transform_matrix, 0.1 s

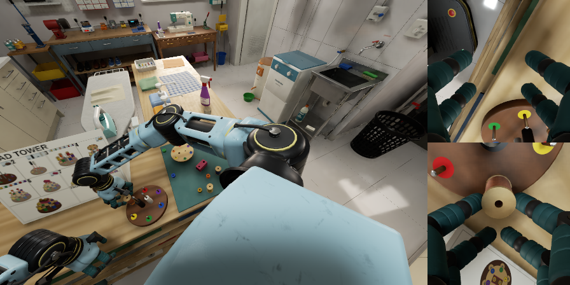R 527 -52 71, 0 0 -100, -20 98 0, 23, tips 19 -19 130, 19 20 131, -19 9 128, -19 -10 128. L 424 108 77, -1 0 -100, 99 -14 0, 48, tips 19 32 131, 19 -32 131, -19 -32 131, -19 32 131. Base. Head -60 50. Camera 94 -66 684, 32 -55 -77, -86 -51 0
right matrix: -0.980 -0.198 0.000 0.527 -0.198 0.980 0.005 -0.052 -0.001 0.005 -1.000 0.071; gripper: 0.023; thumb: 0.019 -0.019 0.130; index: 0.019 0.020 0.131; middle: -0.019 0.009 0.128; ring: -0.019 -0.010 0.128
left matrix: 0.145 0.989 -0.005 0.424 0.989 -0.145 -0.001 0.108 -0.002 -0.005 -1.000 0.077; gripper: 0.048; thumb: 0.019 0.032 0.131; index: 0.019 -0.032 0.131; middle: -0.019 -0.032 0.131; ring: -0.019 0.032 0.131
base: 0.000 0.000 0.000
head: -1.041 0.881

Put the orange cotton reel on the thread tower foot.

right matrix: -0.980 -0.198 0.003 0.527 -0.198 0.980 0.004 -0.052 -0.003 0.004 -1.000 0.060; gripper: 0.008; thumb: 0.019 -0.013 0.129; index: 0.019 0.008 0.128; ring: -0.019 -0.009 0.128
left matrix: 0.145 0.989 -0.005 0.424 0.989 -0.145 -0.001 0.108 -0.001 -0.005 -1.000 0.077
head: -1.040 0.881
